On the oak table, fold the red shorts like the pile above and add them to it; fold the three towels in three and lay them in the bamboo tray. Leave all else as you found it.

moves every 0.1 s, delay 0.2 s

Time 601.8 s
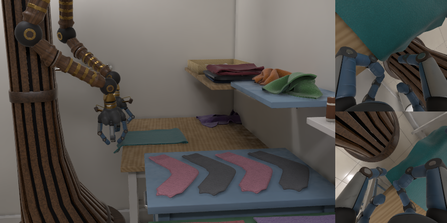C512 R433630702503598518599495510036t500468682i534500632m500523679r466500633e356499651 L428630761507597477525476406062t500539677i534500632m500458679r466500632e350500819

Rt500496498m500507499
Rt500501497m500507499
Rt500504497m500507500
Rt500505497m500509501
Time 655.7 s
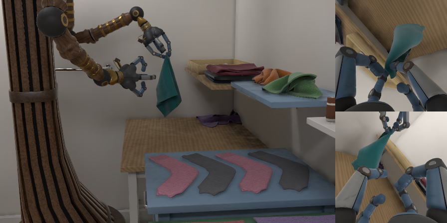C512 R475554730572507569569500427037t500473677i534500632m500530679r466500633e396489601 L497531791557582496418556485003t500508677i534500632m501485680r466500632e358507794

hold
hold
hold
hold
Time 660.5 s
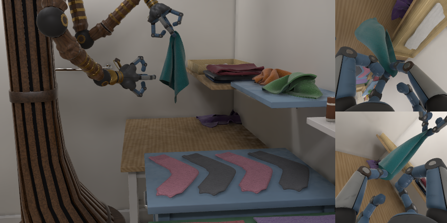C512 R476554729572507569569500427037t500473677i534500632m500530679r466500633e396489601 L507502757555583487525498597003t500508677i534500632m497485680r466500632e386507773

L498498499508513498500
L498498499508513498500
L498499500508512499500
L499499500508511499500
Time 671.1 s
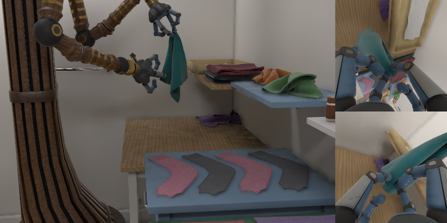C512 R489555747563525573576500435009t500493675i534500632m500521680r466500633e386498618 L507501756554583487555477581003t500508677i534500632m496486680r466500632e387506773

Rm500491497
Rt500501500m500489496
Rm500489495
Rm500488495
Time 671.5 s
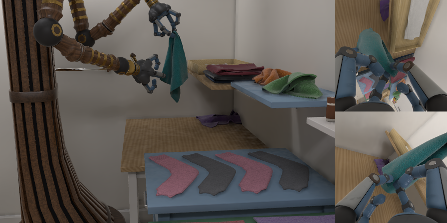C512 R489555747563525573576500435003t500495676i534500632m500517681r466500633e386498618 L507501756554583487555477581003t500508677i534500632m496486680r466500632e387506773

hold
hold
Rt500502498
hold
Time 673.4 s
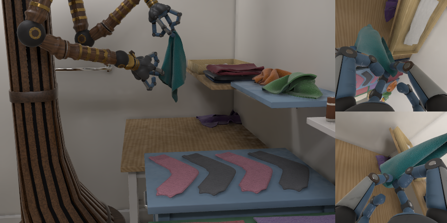C512 R488552745561534571578490438002t500493676i534500632m500515681r466500633e362498638 L507501762555583488538488592003t500508678i534500632m497486680r466500632e386507774

R499492497493499499500 L498499510494490500500
R498491498493498499500 L498499510493490500500
R499490498493498499500 L498499510493489501500
R499490498493498499500 L498498510493489501500
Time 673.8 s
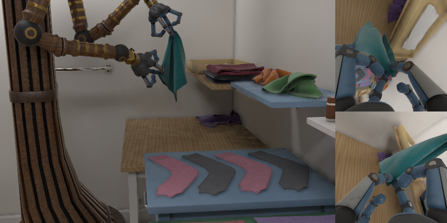C512 R488549743560541569579483441002t500493676i534500632m500515681r466500633e357498643 L506501766556582488524498597003t500508678i534500632m497486680r466500632e385507776

R500490498492498499500 L498498511493489501500
R500489498492498499500 L498499511493488501500
R501489498492498499500 L498499511493488500500
R500488499492498499500 L498499511492488500500
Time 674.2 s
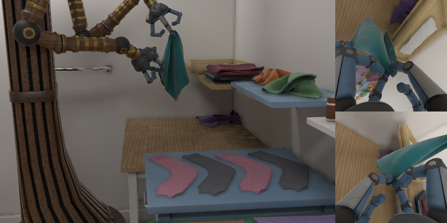C512 R488545742558548566581475446002t500493676i534500632m499515681r466500633e355498647 L506501771556582489506509599003t500508678i534500632m498486680r466500632e384507776

R501487500491498499500 L498498511492488501500
R502487499491498499500 L498498512492487501500
R502487499491498499500 L499498512492487501500
R502486500491498499500 L499499512492487501500
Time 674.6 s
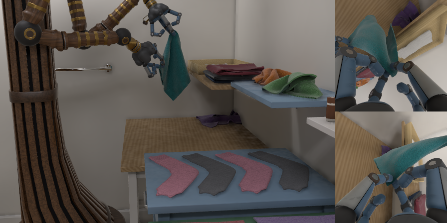C512 R489540741557555561582467453002t500493676i534500632m499515681r466500633e356498651 L506500776558581490487521597003t500508678i534500632m499486680r466500632e383507778

R503486501491498499500 L498498512492487501500
R503486500491498499500 L498498511492487501500
R504485501491498499500 L498498511492487500500
R504486501491498499500 L498498511492487500500
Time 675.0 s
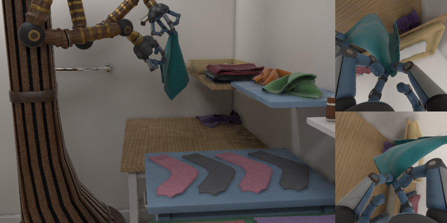C512 R491534741556562554583460460002t500493676i534500632m499515681r466500633e359500653 L506500781558581491468533589003t500508678i534500632m499486680r466500632e383507778

R505485502491498499500 L498498512492487501500
R504485502491498499500 L499499512492487501500
R505484502491498499500 L499499511492487501500
R506484503491498499500 L498498511492488501500
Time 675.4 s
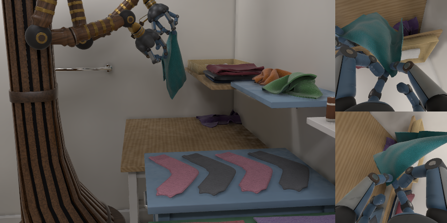C512 R493528742556568547583454469002t500493676i534500632m499515681r466500633e366502656 L506500787559581493451543576003t500508678i534500632m500486680r466500632e383507779

R507484503491498499500 L498498511492488501500
R507484504492498499500 L499498511492487501500
R506484504492498500500 L499498511492487501500
R506484504492498500500 L499498511492488500500
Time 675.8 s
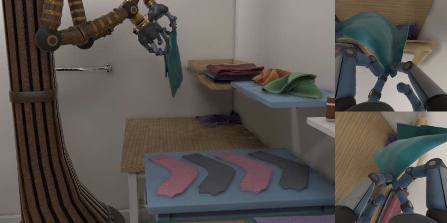C512 R496522743556573539583449478002t500493676i534500632m499515681r466500633e376505659 L506499792559581494437550559003t500508678i534500632m501486680r466500632e384507779

R507484505492498499500 L498498510493489500500
R507485505492499499500 L498498510493489501500
R507485505492499499500 L499498509493489501500e506499495
R508484505492498499500 L499499509493489501500
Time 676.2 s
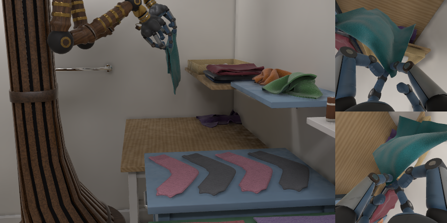C512 R499515745556577532583446486002t500493676i534500632m498515681r466500633e388507663 L506499797559581495427555541003t500508678i534500632m502486680r466500632e385507779

R508484505492498499500 L499499508494489501500
R507485506493498500500 L499498509494489501500
R506486506494499500500 L499498508494490501500
R506486506494499499500 L498498508494491500500
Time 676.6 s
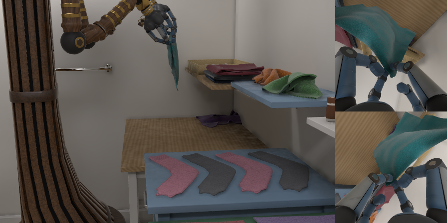C512 R503509747556579524582444495002t500493676i534500632m498515681r466500633e400508668 L506498801558581497421558522003t500508678i534500632m502486680r466500632e387506778

R507486506494498499500 L498499507495492500500
R506487506494498499500 L498499507495492501500
R505488506495499500500 L499498506495492501500
R505489505495499500500 L499498506496493500500
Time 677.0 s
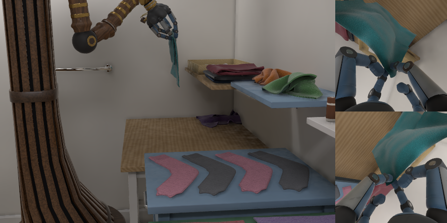C512 R507503750556581518582442502002t500493676i534500632m498515681r466500633e411507673 L506498805558581497419558506003t500508678i534500632m503486680r466500632e389506777

R505490505496499499500 L499498505497494500500
R504491505496499499500 L499499504497494500500
R502493503 L499499502497496500500
R500496501499500500500
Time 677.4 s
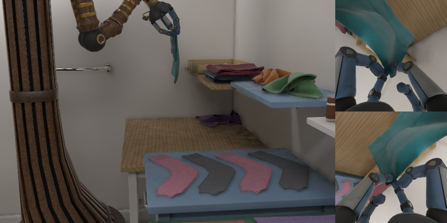C512 R509499752557581513581442507002t500493676i534500632m498515681r466500633e419505677 L506498807558582498418558495003t500508678i534500632m503486680r466500632e390506777

hold
hold
hold
hold
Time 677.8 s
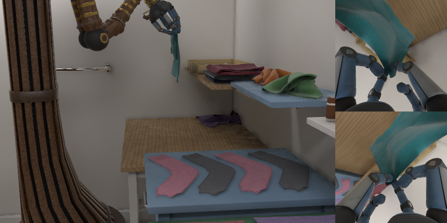C512 R509498753557581512581442508002t500493676i534500632m498515681r466500633e420505678 L506498808558582498419558493003t500508678i534500632m503486680r466500632e390506777

hold
R499500497 L499499498500499500500
hold
R499499498
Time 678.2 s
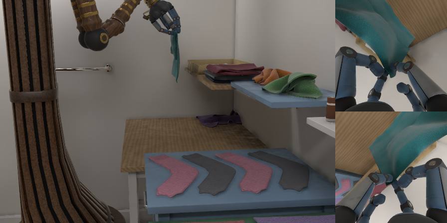C512 R509498753557581512581442508002t500493676i534500632m498515681r466500633e420505678 L506498807558582498419557492003t500508678i534500632m503486680r466500632e390506777

hold
L499499499
hold
hold
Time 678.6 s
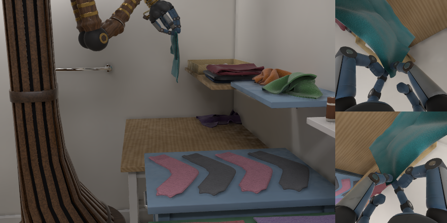C512 R509498752557581513581442508002t500493676i534500632m498515681r466500633e420505678 L506498807558582498419557492003t500508678i534500632m503486680r466500632e390506777

hold
hold
hold
hold
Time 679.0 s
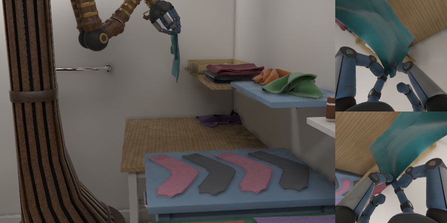C512 R509498752557581513581442508002t500493676i534500632m498515681r466500633e420505678 L506498807558582498419557492003t500508678i534500632m503486680r466500632e390506777

hold
hold
hold
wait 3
R500494501 L499494501
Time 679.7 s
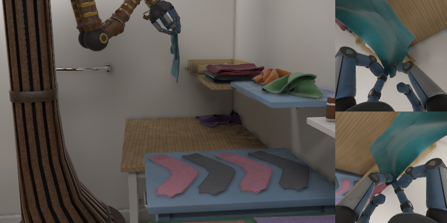C512 R509498752557581513581442508002t500493676i534500632m498515681r466500633e420505678 L506498807558582498419557492003t500508678i534500632m503486680r466500632e390506777

R501488502500500499500 L500489503500500499500
R503480505500500497500 L502481505500500497500
R503475507500500497500 L503475508501500496500
R504470509501500496500 L504470510501500496500
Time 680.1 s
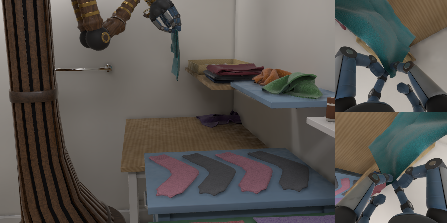C512 R510494754558580513580441508002t500493676i534500632m498515681r466500633e424504679 L507493809559580498420559492003t500508678i534500632m503486680r466500632e394505776

R505469510501500496500 L506469511500500496500e532490490
R506470510500500496500 L506471510500500496500e531490490
R507473508500500495500 L507474509501500496500
R509477508501500495500 L509477509501500496500
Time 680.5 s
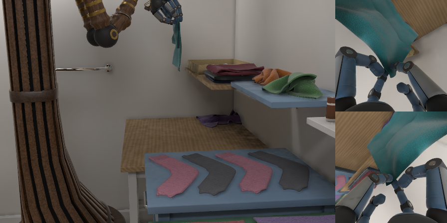C512 R513482758562577513577437507002t500493676i534500632m498515681r466500633e430502684 L509482813564577498423563493003t500508678i534500632m503486680r466500632e402502773

R510480508501500496500 L511479508501500496500
R513482508500500496500 L513481508501499496500
R515483508500500495500t500503499 L515483508501499495500
R517486507501500496500 L517486507501500496500
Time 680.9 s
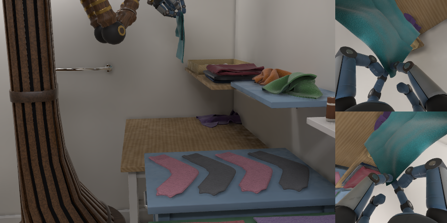C512 R519472762568573513572431507002t500494676i534500632m498515681r466500633e440497690 L515472818568573499427568493003t500508678i534500632m503486680r466500632e415497771

R517489506501499497500 L517489505500500496500
R517492504501499497500 L517492504
R516495503501500497500 L516495503501500497500
R516497503500500497500 L516496502501500497500
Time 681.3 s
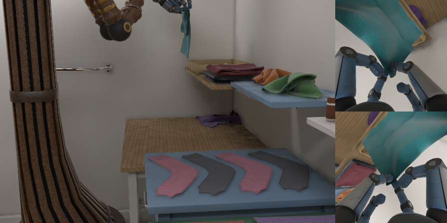C512 R527467766571569514569428507002t500494676i534500632m498515681r466500633e445494692 L523467821572570499431572493003t500508677i534500632m503486680r466500632e422494771

R516496502 L516497502
R517497501501500498500 L517497502500499498500
R518499501 L518498501e512492496
R519501501 L518501501
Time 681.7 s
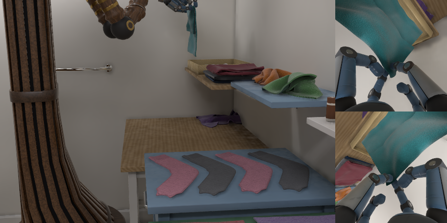C512 R535466767573567514567426507002t500494676i534500632m498515681r466500633e448493693 L531466823574567499433574494003t500508677i534500632m503486680r466500632e426492771

R520503500 L519503500
R520507501 L520507501
R519511501 L520510501
R518512501 L519512501
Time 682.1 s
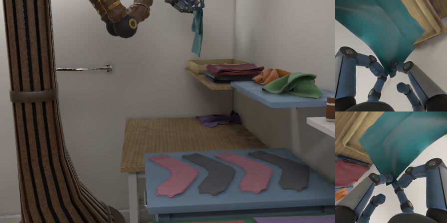C512 R544468768573567514567426506002t500494676i534500632m498515681r466500633e451491693 L540468823574567500433574493003t500508677i534500632m503486680r466500632e430489770

R518512501 L517512500
R516511500 L515511500
R514511500 L514511500
R513511500 L513511500
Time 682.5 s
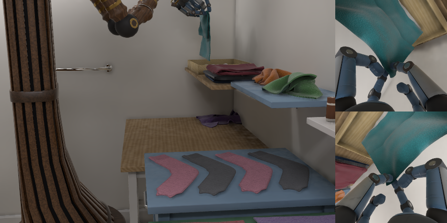C512 R552473769573567514567426506002t500494676i534500632m498515681r466500633e452491692 L548473824574567500433574493003t500508677i534500632m503486680r466500632e432488770

R512512500 L512512500
R511512500 L511512500
R511512501 L511512501e504497498
R511512501 L511511501
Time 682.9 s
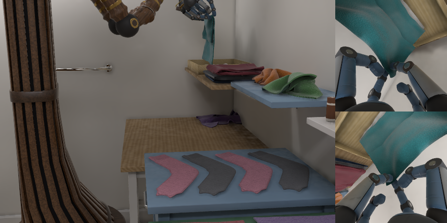C512 R559479769573567514567426506002t500494676i534500632m498515681r466500633e453490691 L555479825574567500433574493003t500508677i534500632m503486680r466500632e432487771

R511511500e506497497 L511511500
R512511500 L511511500
R512511500 L511511500
R511511500 L511511500
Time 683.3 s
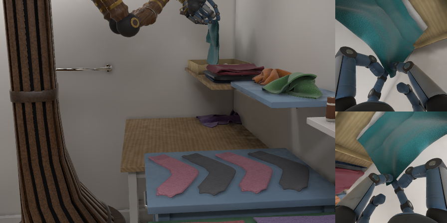C512 R565485770573567514567426506002t500494676i534500632m498515681r466500633e455490690 L561485825574567500433574493003t500508677i534500632m503486680r466500632e434486770

R510511500 L511511500
R511512500 L511512500
R512512500 L512512500
R512513500 L512512500500500499500
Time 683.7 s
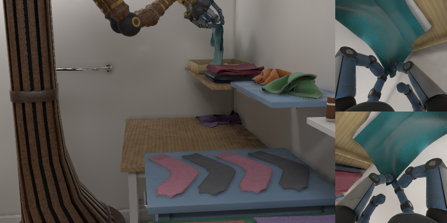C512 R570490771573567514567426506002t500494676i534500632m498515681r466500633e456489690 L566491826574567500433574493003t500508677i534500632m503486680r466500632e435485771

R513513501500500499500 L513512500
R513513500 L513513501
R512513500500499499500 L512513501501500499500
R512512500 L511513501
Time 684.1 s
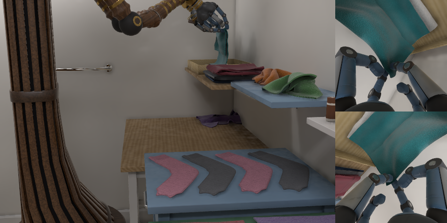C512 R577497771574566513566425506002t500494676i534500632m498515681r466500633e457488691 L573497826575567499433574493003t500508677i534500632m503486680r466500632e437484772

R511511500501500498500 L511512500500500498500
R511511500 L511511500
R511512500 L510511500
R511511501 L510511500
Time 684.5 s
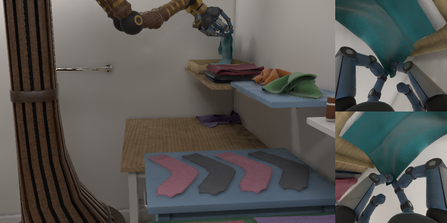C512 R582503772575565514565424506002t500494676i534500632m498515681r466500633e459487691 L579503827576565499435575494003t500508677i534500632m503486680r466500632e439483773

R510512500500500499500 L510511501500500499500
R510511500 L510510501e509492501
R509509500 L509510500501500499500
R508508500 L508509499
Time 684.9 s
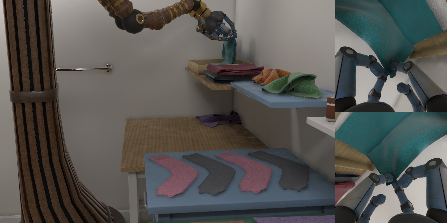C512 R588508772575565514564424506002t500494676i534500632m498515681r466500633e461486692 L584508828576565499435576494003t500508677i534500632m503486680r466500632e442481774

R507508500500499499500 L507508499
R506508500 L506507500
R505508499 L505507500
R504506500 L504506500
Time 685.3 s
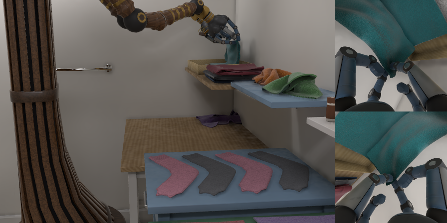C512 R592512773575564514564423507002t500494676i534500632m498515681r466500633e462485692 L588512827576565500436576495003t500508677i534500632m503486680r466500632e444479775

R503504500 L503504500
L501501500
R499499499
hold
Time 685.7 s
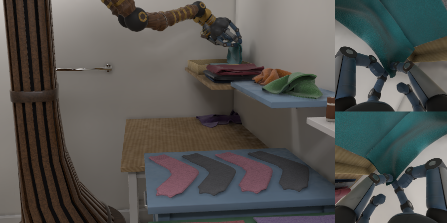C512 R594515773575564514564423507002t500494676i534500632m498515681r466500633e463484693 L590515828576565500436576494003t500508677i534500632m503486680r466500632e445478776

hold
R499499499
hold
hold
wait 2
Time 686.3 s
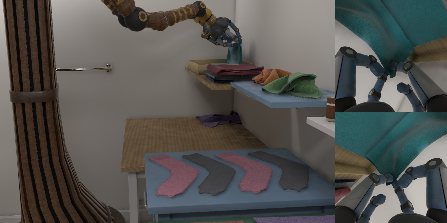C512 R594515773575564514564423507002t500494676i534500632m498515681r466500633e463484693 L590515828576565500436576494003t500508677i534500632m503486680r466500632e445478776

R496497499 L496497499
R494495498500500501500 L493495499
R491493498500500502500 L490492498499500502500
R488491498500500502500 L488491498499500503500
R486492498500501503500 L487493498500500503500
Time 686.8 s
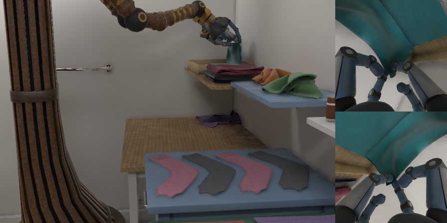C512 R592513773575565514565424507002t500494676i534500632m498515681r466500633e462484692 L588513827576565499435576494003t500508677i534500632m503486680r466500632e444479775

R486494498500501503500 L486495499500500503500
R486498498500500503500 L486497498500500503500
R485501498499500503500 L486499498500500503500
R485501498499500503500 L485502498500500503500
